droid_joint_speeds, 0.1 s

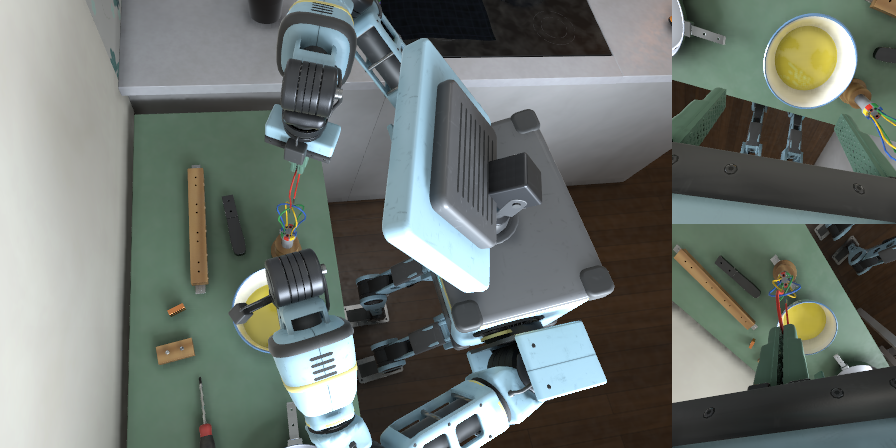R joints 155 40 -93 106 -51 103 10, 371 -171 1258, 1 0 -100, -87 50 -1, 2. L joints 117 19 -69 101 -80 111 -96, 428 57 1141, 0 0 -100, 0 -100 0, 110. Torso joints 451. Base. Camera 503 242 1987, -22 -36 -91, -96 22 14

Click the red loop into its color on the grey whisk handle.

[-0.22, 0.13, -0.18, 0.47, -0.27, -0.41, 0.14, 1.00, 0.01, 0.00, 0.01, 0.00, 0.01, 0.01, 0.00, 0.00, -0.004, 0.000, 0.000, 0.00]
